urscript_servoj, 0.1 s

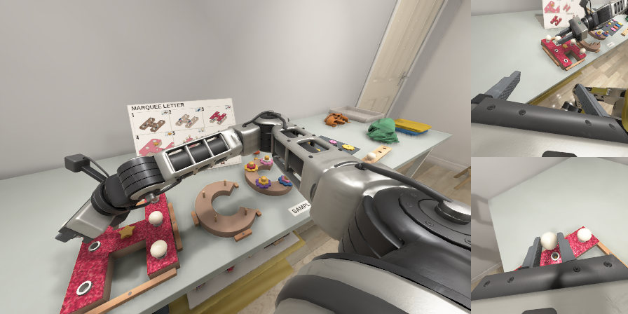R joints 89 35 -94 116 -133 41 50, 480 37 111, 53 64 -56, 77 -64 0, 31. L joints 5 58 40 117 -66 97 -30, 348 326 221, 41 -72 -56, -87 -50 0, 110. Torso joints 286. Base. Head -44 32. Camera 104 -62 402, 61 -59 -52, -70 -72 0
servoj([1.5447, 0.6066, -1.6475, 2.0160, -2.3176, 0.7212, 0.8744]) # right
rq_move(183) # right
servoj([0.0925, 1.0097, 0.6991, 2.0439, -1.1589, 1.6978, -0.5156]) # left
rq_move(0) # left
set_torso([0.286])
set_base([0.000, 0.000, 0.0000])
set_head([-0.7698, 0.5501])

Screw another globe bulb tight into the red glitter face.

servoj([1.5300, 0.6123, -1.6487, 2.0215, -2.3359, 0.7196, 0.8788]) # right
rq_move(189) # right
set_base([0.000, 0.000, 0.0001])
set_head([-0.7718, 0.5499])
